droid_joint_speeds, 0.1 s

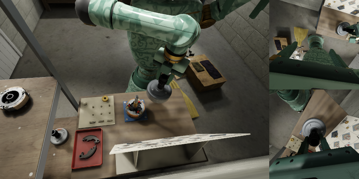R joints 134 25 -105 95 -94 108 -108, 472 -100 1116, -1 -1 -100, 65 76 -1, 35. L joints 161 28 -103 86 -92 140 -173, 374 139 1322, 3 -1 -100, 0 -100 1, 110. Torso joints 281. Base. Camera 781 -286 1527, -55 12 -83, 14 99 6

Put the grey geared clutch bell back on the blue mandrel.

[0.20, 0.44, -0.22, 0.00, -0.08, 0.24, -0.33, 0.77, 0.00, 0.01, 0.00, 0.01, 0.00, 0.00, 0.00, 0.00, 0.000, 0.000, 0.000, 0.00]
